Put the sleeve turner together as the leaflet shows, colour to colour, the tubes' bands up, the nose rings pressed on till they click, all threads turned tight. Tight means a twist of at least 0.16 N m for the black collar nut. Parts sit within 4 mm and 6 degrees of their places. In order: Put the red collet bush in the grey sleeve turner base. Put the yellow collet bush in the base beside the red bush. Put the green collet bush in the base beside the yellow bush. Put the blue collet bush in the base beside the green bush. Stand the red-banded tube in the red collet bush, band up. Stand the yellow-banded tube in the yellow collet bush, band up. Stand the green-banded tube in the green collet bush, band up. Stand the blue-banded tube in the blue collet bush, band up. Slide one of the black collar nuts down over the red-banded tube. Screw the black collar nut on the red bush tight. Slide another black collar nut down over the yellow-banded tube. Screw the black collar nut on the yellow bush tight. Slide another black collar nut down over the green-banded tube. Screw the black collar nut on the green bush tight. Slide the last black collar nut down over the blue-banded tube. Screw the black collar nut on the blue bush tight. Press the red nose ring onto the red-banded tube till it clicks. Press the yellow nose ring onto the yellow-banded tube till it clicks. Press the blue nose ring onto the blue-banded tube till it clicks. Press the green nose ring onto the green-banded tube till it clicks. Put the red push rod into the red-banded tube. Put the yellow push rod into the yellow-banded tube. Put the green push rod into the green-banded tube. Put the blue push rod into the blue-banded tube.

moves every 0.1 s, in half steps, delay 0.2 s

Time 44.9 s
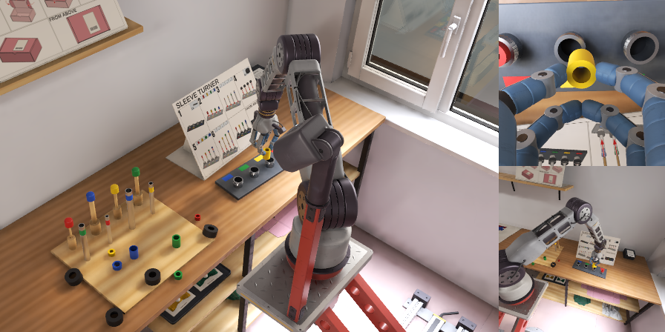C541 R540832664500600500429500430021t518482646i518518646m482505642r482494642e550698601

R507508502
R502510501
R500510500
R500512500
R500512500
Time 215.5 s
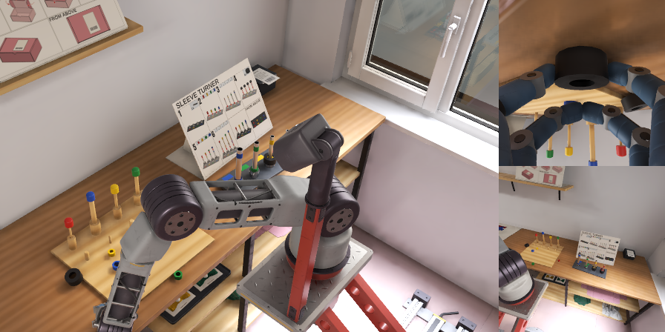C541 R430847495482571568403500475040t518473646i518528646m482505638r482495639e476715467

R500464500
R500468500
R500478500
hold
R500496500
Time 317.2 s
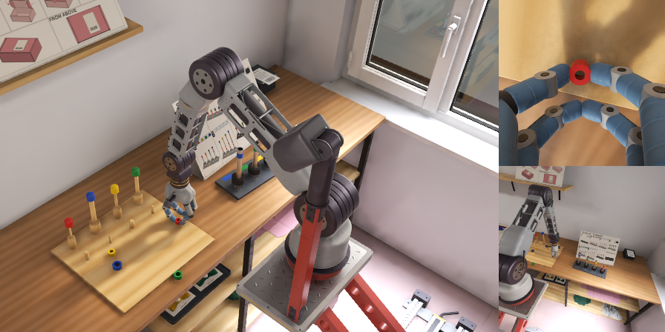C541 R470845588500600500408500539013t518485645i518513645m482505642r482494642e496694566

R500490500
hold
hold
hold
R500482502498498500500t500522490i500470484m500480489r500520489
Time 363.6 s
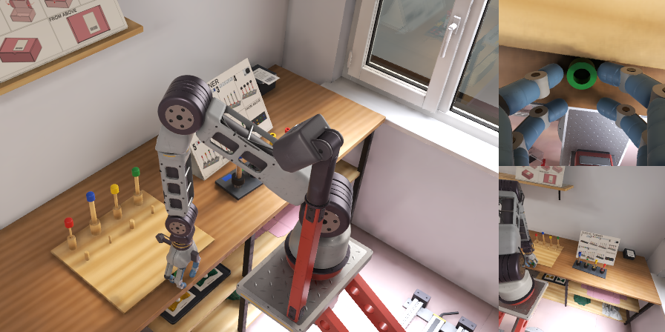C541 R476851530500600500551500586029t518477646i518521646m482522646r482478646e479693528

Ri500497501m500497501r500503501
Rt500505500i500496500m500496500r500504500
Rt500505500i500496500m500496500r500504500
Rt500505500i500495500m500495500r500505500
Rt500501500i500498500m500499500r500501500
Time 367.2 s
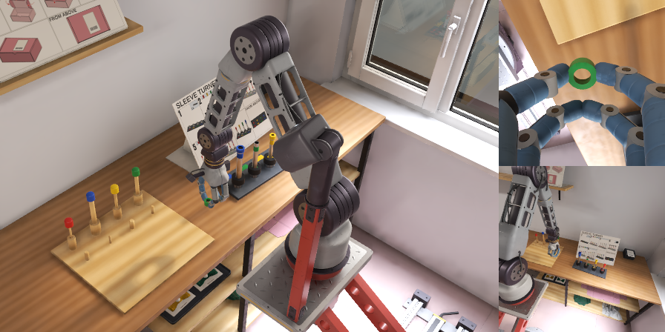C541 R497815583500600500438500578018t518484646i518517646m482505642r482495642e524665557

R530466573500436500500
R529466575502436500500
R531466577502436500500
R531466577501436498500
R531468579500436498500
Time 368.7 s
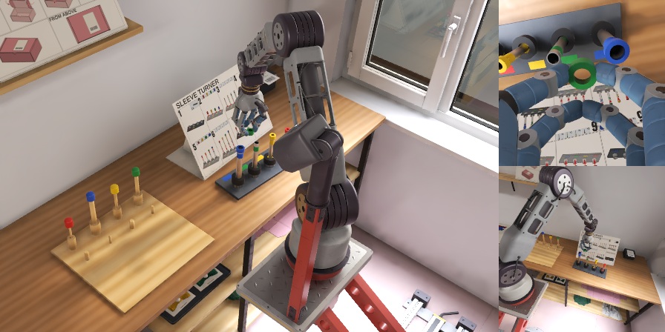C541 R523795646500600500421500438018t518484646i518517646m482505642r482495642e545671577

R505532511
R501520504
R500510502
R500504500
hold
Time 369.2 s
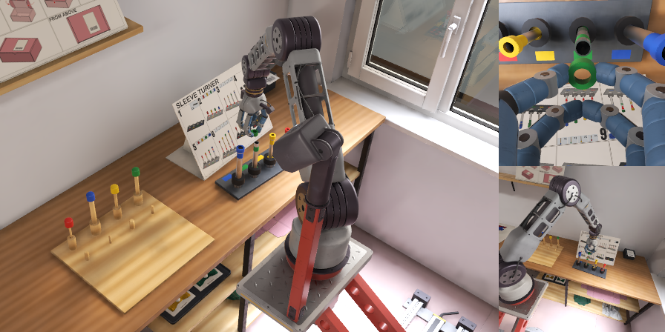C541 R526804653500600500429500430018t518484646i518517646m482505642r482495642e545678585

hold
R503506495
R506510492
R510514489
R508514490
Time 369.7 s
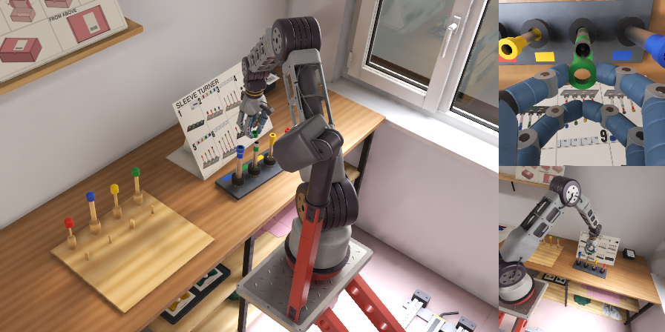C541 R526805653500600500429501430018t518484646i518517646m482505642r482495642e545678585

R508514490
R504514493
R503512497
R500512500
R500512500
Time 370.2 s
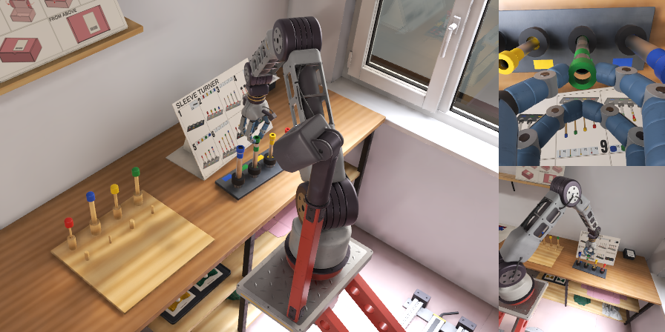C541 R528808651500600500429501430018t518484646i518517646m482505642r482495642e545678585

R500512500
R500510500
R500510500
hold
hold
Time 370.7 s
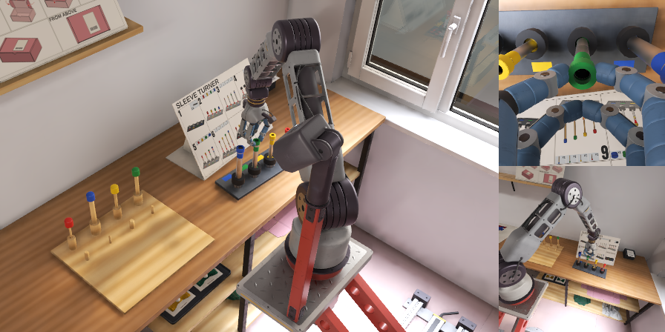C541 R528811651500600500429501430018t518484646i518517646m482505642r482495642e545680587

hold
R500506500
R502512500
R502516500
R501518498
R500520498
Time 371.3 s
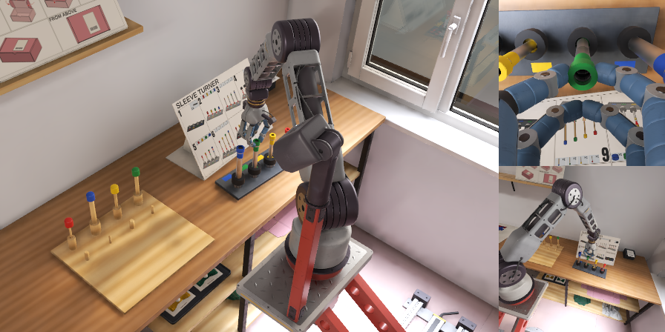C541 R528812651500600500429501430017t518485646i518518646m482505642r482495642e545680587

R500520498
hold
hold
R500508498
R500500498
R500496498
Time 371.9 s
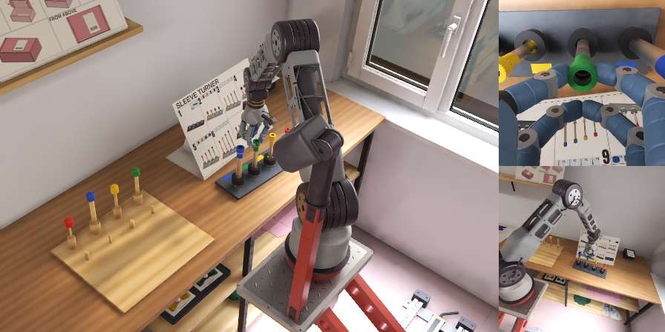C541 R528813651501600500429501430017t518485646i518517645m482505642r482495642e544681588

R502492500
hold
R500494500
hold
hold
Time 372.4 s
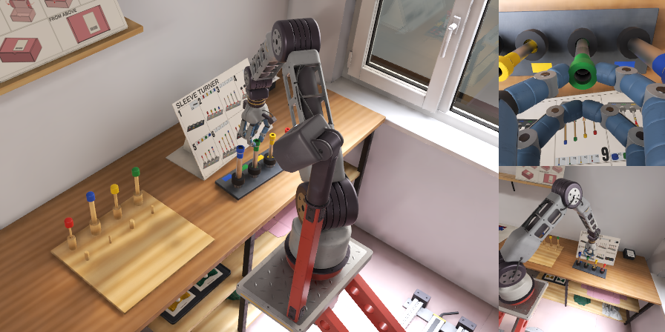C541 R528812650501600500429501430017t518485646i518517646m482505642r482495642e545680587

hold
hold
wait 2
R500502500
R500504500t500522489i500467483m500479487r500521487
R500504500t500508497i500488496m500492496r500508496
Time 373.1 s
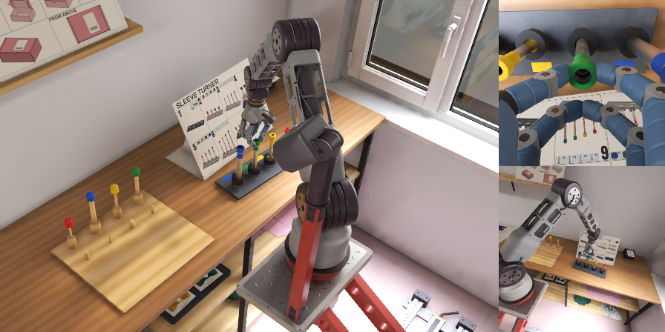C541 R528811650500600500429501430017t518485646i518518646m482505642r482495642e545680587

R500504500t500499500i500499500m500500501r500500501
Ri500500499m500501500r500499500
Ri500500499
Rt500500499i500501500m500500499r500500499
Rt500498500i500502500m500502500r500498500
Rt500493500i500506500m500510501r500490501
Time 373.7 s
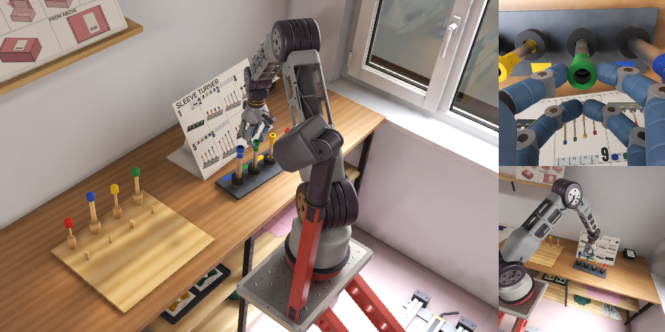C541 R528812650500600500429501430022t518482646i518520646m482507642r482493643e545680587

Rt500489500i500510500m500516503r500484503
Rt500493500i500507500m500515503r500485503
Ri500502501m500511503r500489503
R500496500t500501501
R500480500m500503501r500497501
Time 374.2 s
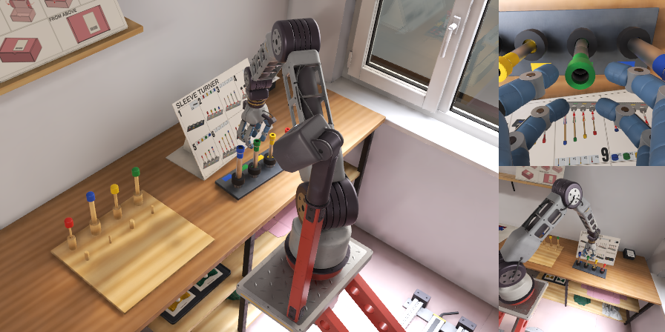C541 R528812650500600500429501430041t518472646i518528646m482522645r482478645e545680587

R495460497i500499500r500498500
R476446485m500501500
R454444470
R429454453
R415468445t500499500i500501500m500501500r500499500
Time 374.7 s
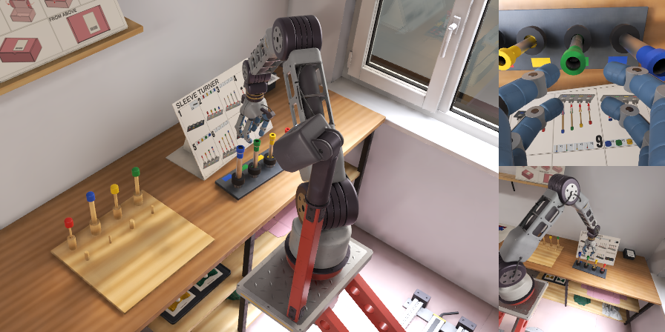C541 R525804649500600501429501430038t518473647i518527647m482526647r482473647e545676583

R405482439
R405486439m500501500
R402492437
R404494437
R402498437
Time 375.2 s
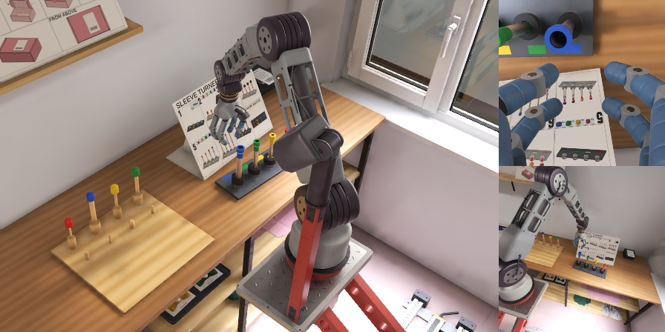C541 R503797634501600501429501430040t518473647i518528647m482527647r482473647e535670573

R403498439
R402500437
R404500437
R404500437
R403498439
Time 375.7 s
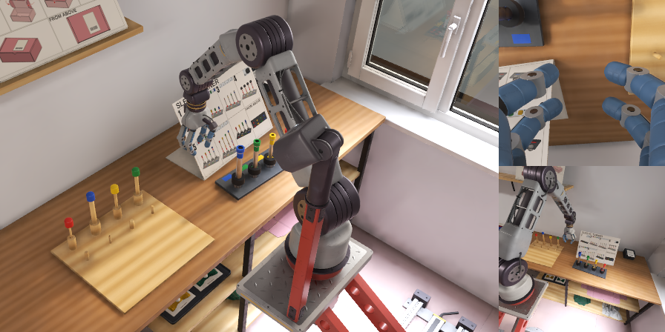C541 R478797618501600501429501430040t518472647i518528647m482528647r482472647e523670564

R403498439
R404498437
R402500437
R402500437
R403500439
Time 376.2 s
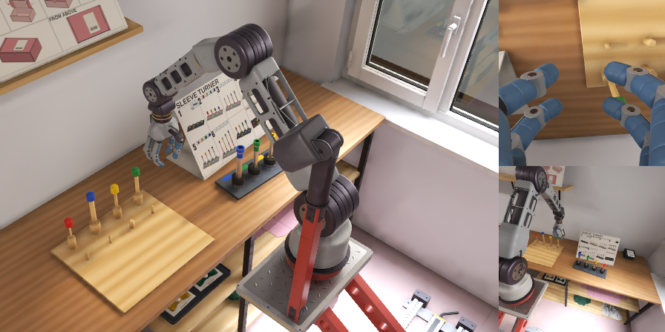C541 R451796601501600501429501430040t518472647i518528647m482528647r482472647e508674555

R405498439
R403498439
R402500437
R402502437
R404502437499500502500
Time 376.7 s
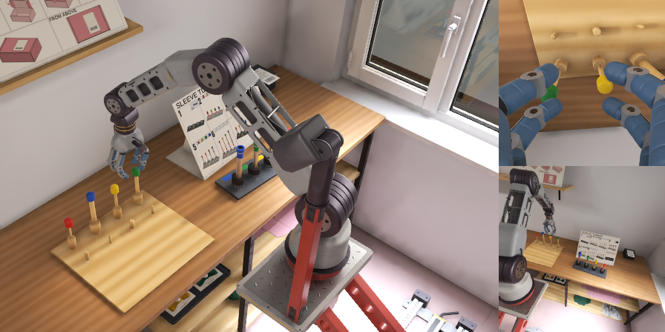C541 R429796587501600500429501430040t518472647i518528647m482528647r482472647e498679549

R404506437
R405510439
R405516439
R407522440
R415532445
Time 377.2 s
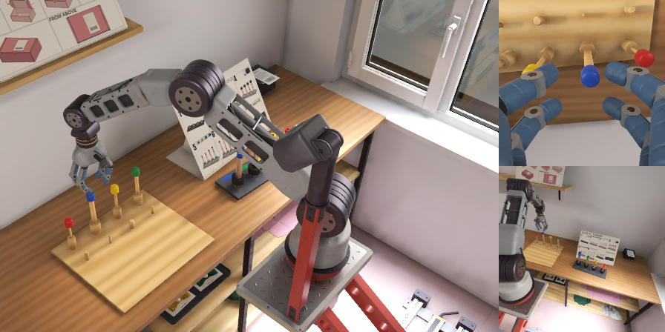C541 R405798571500600500429500430040t518472647i518528647m482528647r482472647e485690541

R427540454
R449544469
R471542480
R486534491
R492524494
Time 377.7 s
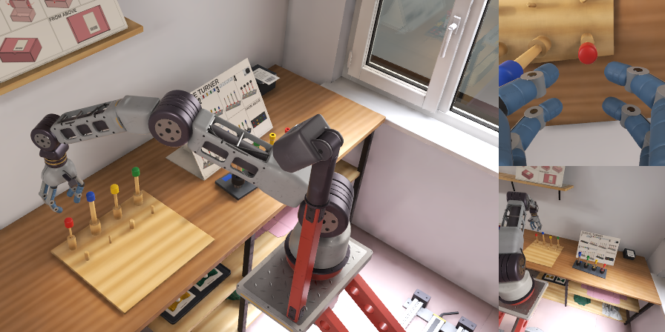C541 R387807560500600500429500430040t518472647i518528647m482528647r482472647e472709536

R496512499
hold
hold
hold
R502518501
R502536501
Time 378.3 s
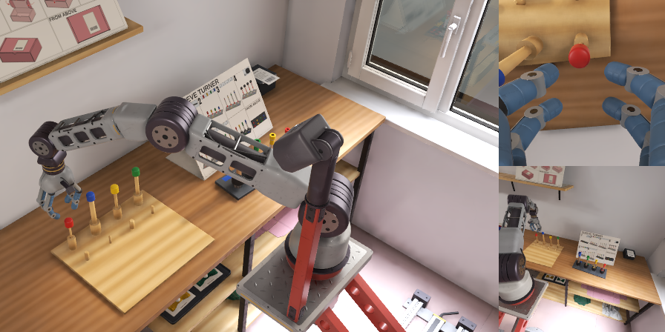C541 R385811559500600500429500430040t518472647i518528647m482528647r482472647e470713535

R502550501
R502546501t500502500i500498500m500498500r500502500
R502538501t500503499i500497499m500497499r500503499
R500526500t500508498i500489497m500490497r500510497
R498512500t500501500i500498500m500498500r500502500
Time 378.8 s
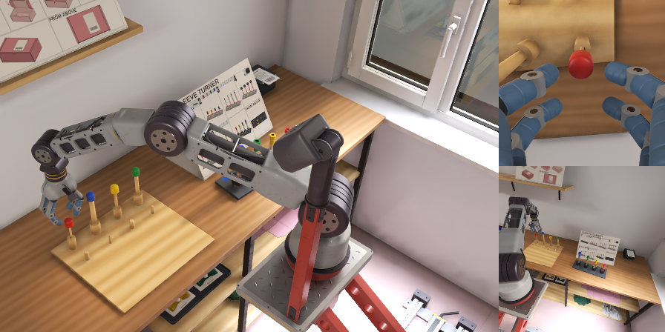C541 R386819559500600500429500430039t518473647i518528647m482527647r482473647e469717536

Rt500505499i500493499m500494499r500506499
R500500500t500498501i500503502m500503502r500497502
Rt500500501i500500501m500501501r500499501
Rt500502501i500498501m500498501r500502501
Rt500505500i500495500m500496500r500504500
Rt500505500i500495500m500495500r500505500
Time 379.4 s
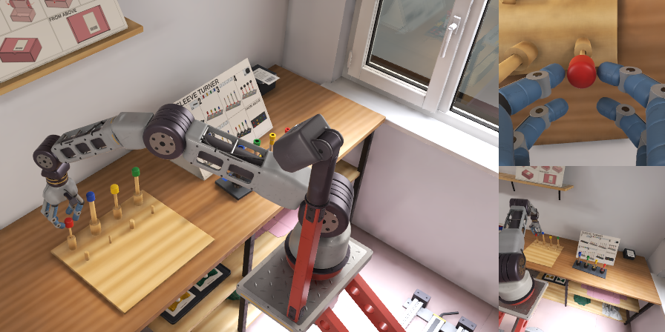C541 R386822559500600500429500430029t518477646i518522647m482523646r482478646e469719536

Rt500505500i500495500m500495500r500505500
Rt500500499i500499500m500496500r500504500
Rt500504499i500493498m500496499r500504499
Rt500510496i500484494m500489495r500511495
Rt500516493i500477489m500482491r500518491
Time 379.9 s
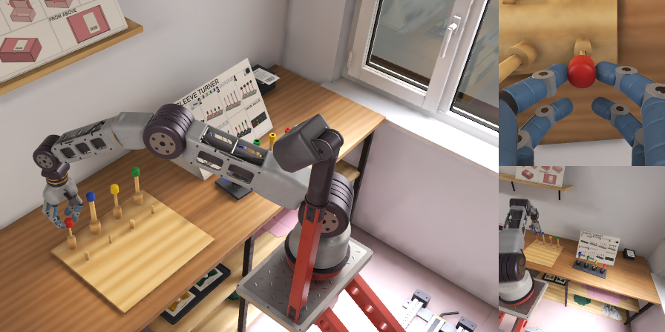C541 R386822559500600500429500430022t518482647i518519647m482516646r482484646e469719536

Rt500517493i500476489m500483492r500517492
R500498500t500517493i500476489
R500492500m500490496
R500482500
R500466500
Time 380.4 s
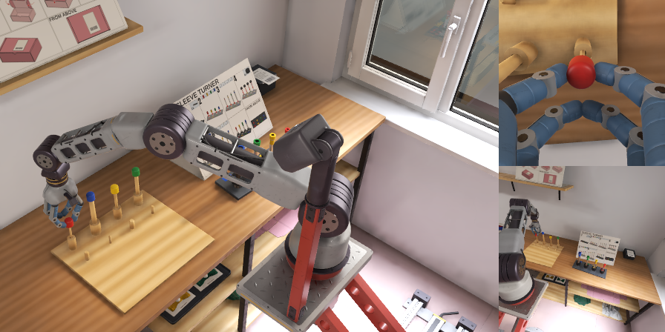C541 R386822559500600500429500430019t518483646i518517646m482506642r482494642e469719536

R500452500
R500446500
R502452500
R500466500
R500480500
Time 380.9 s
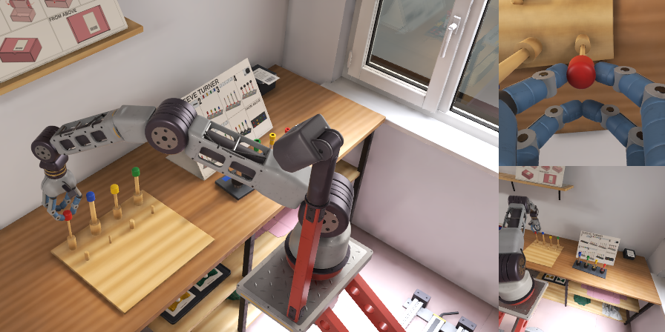C541 R386813559500600500429500430019t518483646i518517646m482506642r482494642e470714536

R500492500
hold
hold
hold
R509482504
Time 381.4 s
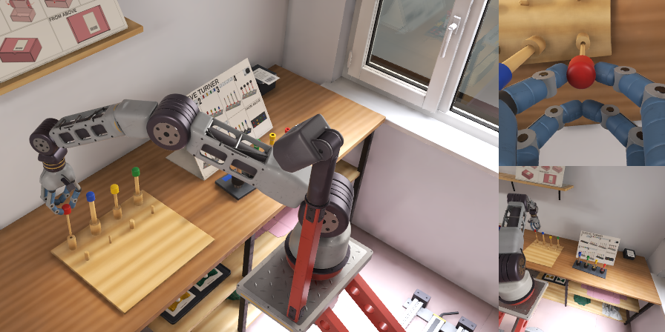C541 R386808559500600500429500430019t518483646i518517646m482506642r482494642e471711535

R523464509
R546452520
R569458529
R588460538
R599466542
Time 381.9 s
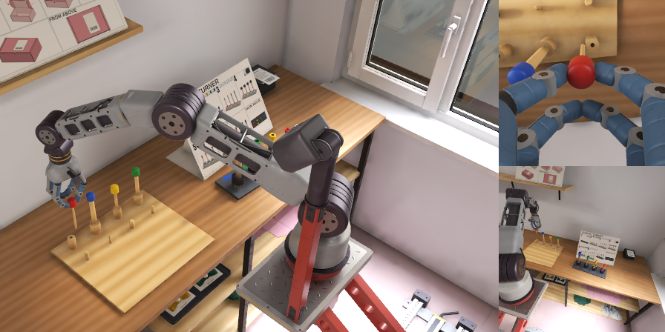C541 R392802562500600500429500430019t518483646i518517646m482506642r482494642e475704536

R603472545
R605476544
R605476544
R605476544501500498500
R605476544
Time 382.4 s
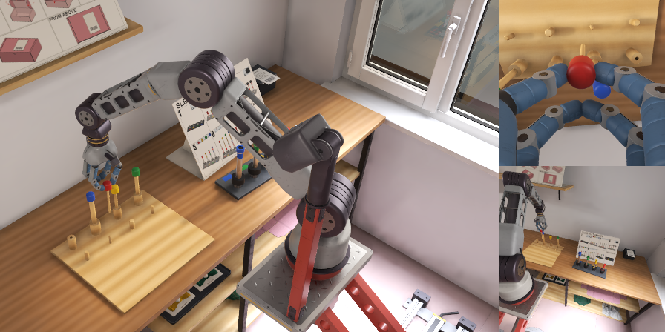C541 R418794573499600500429499430019t518483646i518517646m482506642r482494642e490683540

R603478545
R604476547
R604476547
R602476549
R601478552
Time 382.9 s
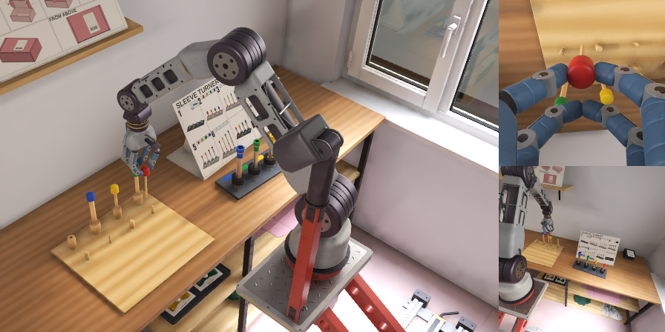C541 R444788584500600500429500430019t518483646i518517646m482506642r482494642e507669544

R600478554
R598476556
R597476559
R597476561
R595476561
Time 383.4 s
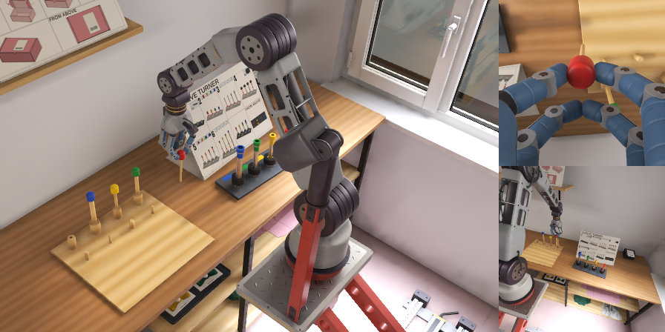C541 R470782597500600500429500430019t518483646i518517646m482506642r482494642e523661547

R592474564
R590476567
R589476569
R588476573
R586476574
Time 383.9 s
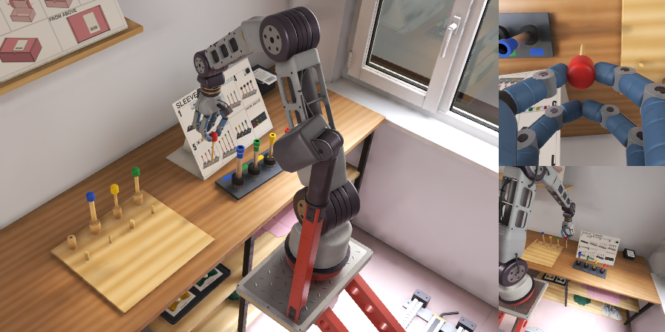C541 R496775615500600500429500430019t518483646i518517646m482506642r482494642e538657551

R586476576
R582476577
R581476579
R579476582
R578478582
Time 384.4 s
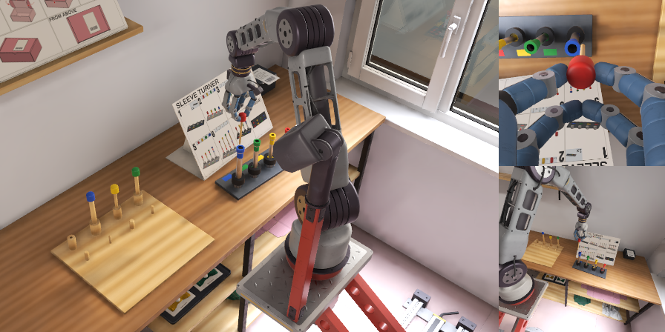C541 R515770633500600500429500430019t518483646i518517646m482506642r482494642e546657557

R578482584
R578486584
R578490586
R578500584
R578510584
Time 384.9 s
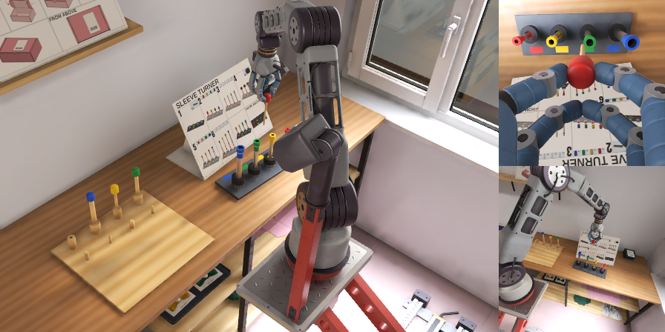C541 R535765654500600500429500430019t518483646i518517646m482506642r482494642e553662568

R573528581
R567544574
R554564561
R539570544
R523568525
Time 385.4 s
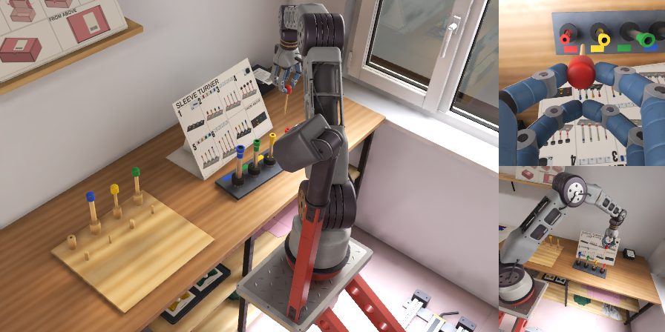C541 R554771674500600500429500430019t518483646i518517646m482506642r482494642e560674583

R513554511
R505540505
R502526501
R500512502
R500504500
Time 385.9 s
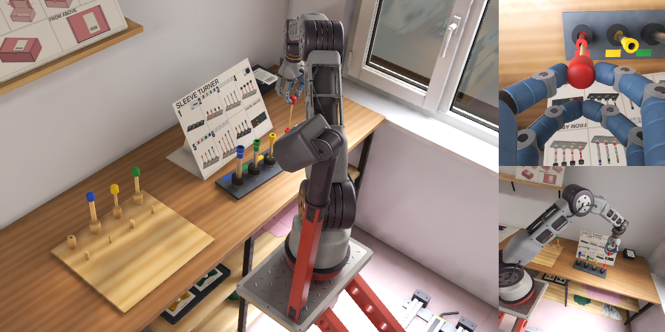C541 R558785678500600500429500430019t518483646i518517646m482506642r482494642e562683592

hold
hold
hold
R497504503500502498500
R495508505
R493510506500500498500
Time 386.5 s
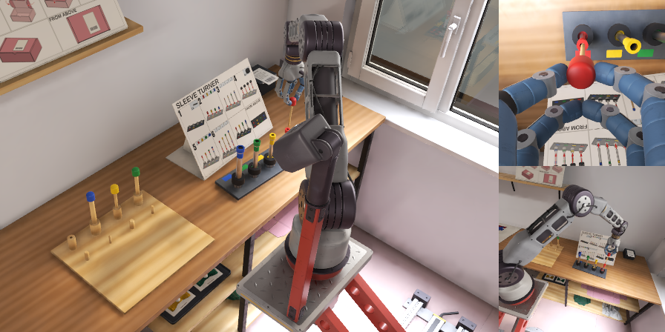C541 R558787679501600501429501430019t518483646i518517646m482506642r482494642e562683593

R497510503500500498500
R499510502
R500510502
R500508500
R500510500
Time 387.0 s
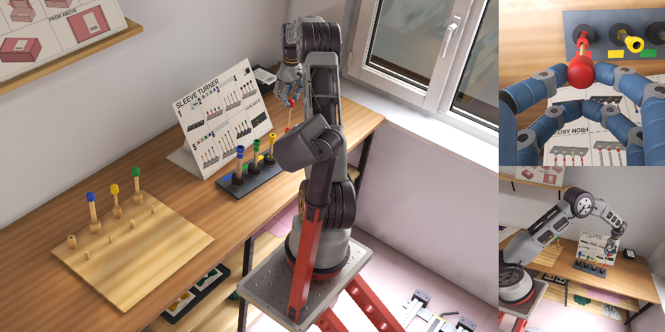C541 R557789680502600500428501430019t518483646i518517646m482506642r482494642e561685594

R500512500
R500512500
R500508500
hold
hold
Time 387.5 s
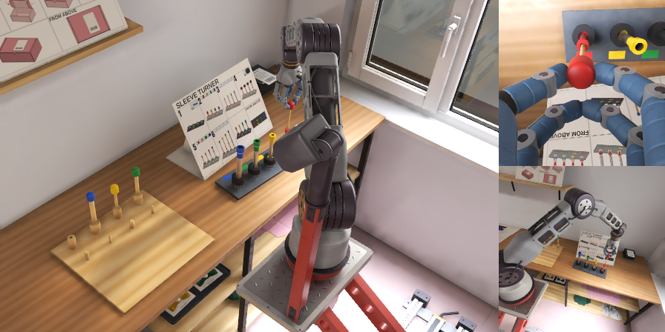C541 R557792679502600500428501430019t518483646i518517646m482506642r482494642e561686595

hold
R500522500
R500548500
R500574500
R500582500
R500580500
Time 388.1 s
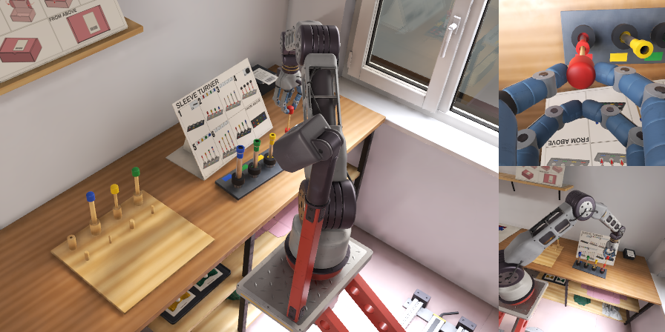C541 R557798680502600500428501430019t518483646i518517646m482506642r482494642e561688596

R500564498t500513496i500482493m500492497r500508497
R500542500t500504499i500494498m500497499r500503499
R500526500t500499500i500501500m500501500r500500499
R500512500r500499500
R500504500
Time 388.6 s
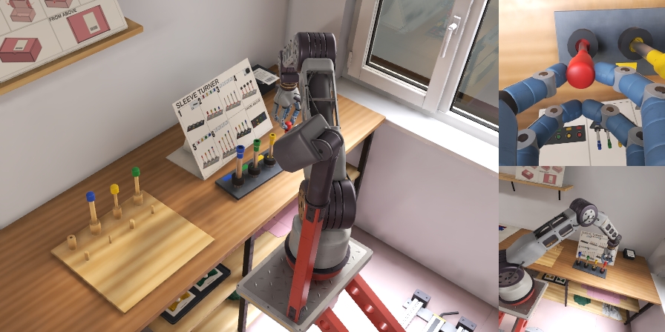C541 R557814680502600500428501430021t518482647i518518647m482506643r482493642e560697602

Rt500499500i500500499m500501500r500499500
Rt500497500i500502500m500503500r500497500
Rt500493500i500507500m500511502r500490502
Rt500492500i500508500m500515503r500485503
Rt500495500i500506500m500514503r500486503
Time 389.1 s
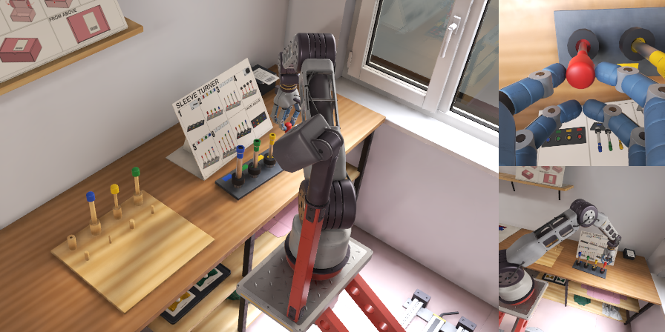C541 R557815680502600500428501430028t518478647i518521647m482511643r482489643e560697602

Rm500510502r500490502
Rm500506501r500494501
R500496500
R498480499
R490464494
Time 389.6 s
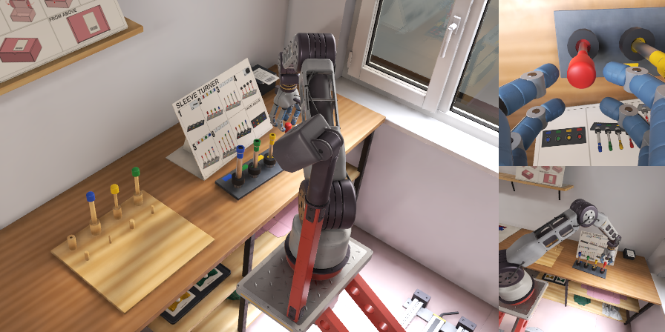C541 R557815679502600500428501430039t518473647i518527647m482525646r482475646e560697602

R467458481
R443464467
R420474451
R411482446t500499500i500501500m500502501r500498501
R404488443
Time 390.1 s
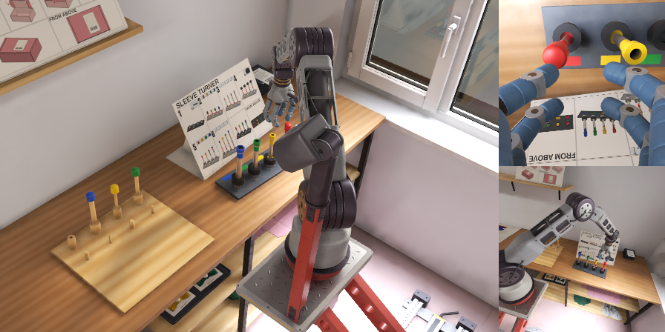C541 R549807675502600500428502430039t518473647i518527647m482526646r482474646e557691598

R406488443m500501500
R406490443
R406490443
R404492443
R406490443
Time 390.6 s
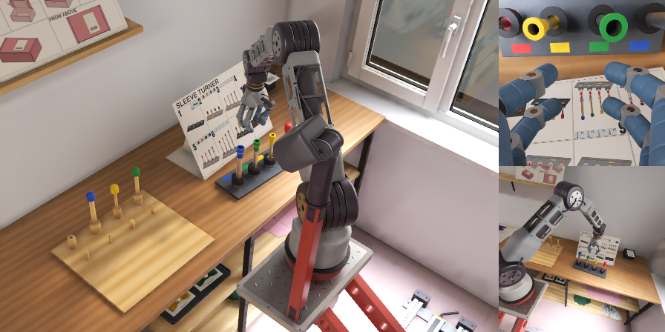C541 R526804661502600500428502430040t518472647i518528647m482527647r482472647e545683589

R404490443
R406490443
R404490443499500502500
R406490443
R406490443
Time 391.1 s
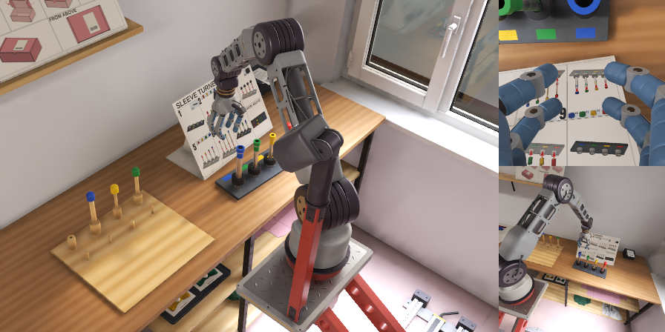C541 R501801646502600500428502430041t518472647i518528647m482527646r482472647e533678581

R406490443
R404490443
R404490443
R406492443
R406490443
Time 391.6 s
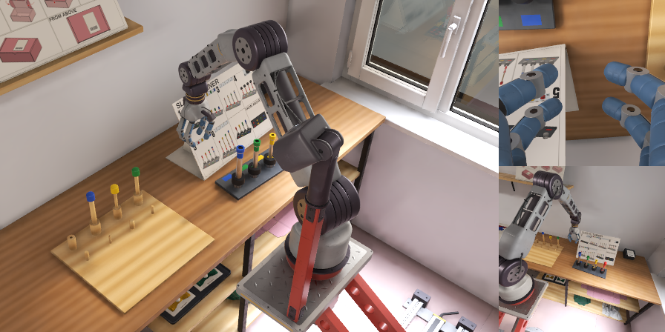C541 R477799632501600500428501430041t518472647i518528647m482528646r482472647e521677572

R406490443500500502500
R404490443
R406492443
R404494443
R406498443
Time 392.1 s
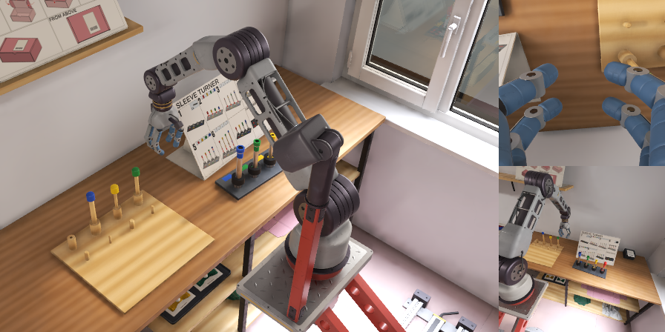C541 R453796617501600500428501430041t518472647i518528647m482528646r482472647e510679564

R404500443
R406508443
R406512445
R415524448
R428532456
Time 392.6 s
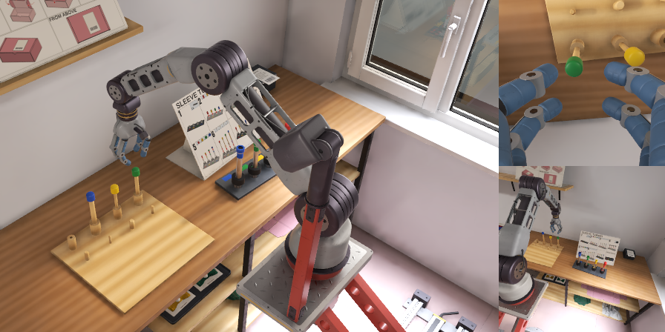C541 R429796603501600500428501430041t518472647i518528647m482528646r482472647e497685557

R449540469
R469540481
R484534492
R491524496
R498512499500500502500
